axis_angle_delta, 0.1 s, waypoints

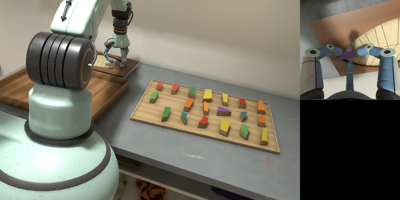R 607 154 43, 1 3 -100, 66 75 3, 39, tips 0 -28 132, 24 13 133, -24 13 133. Base. Camera -524 -368 600, 82 25 -51, 35 -93 10

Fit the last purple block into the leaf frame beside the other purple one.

position: -0.5 -1.5 1.9; rotation: -0.19 0.98 0.00 0.1; gripper: 4.9; thumb: 0.0 -0.5 0.1; index: 0.5 0.3 0.1; middle: -0.3 0.2 0.0
base: 0.0 0.0 0.0
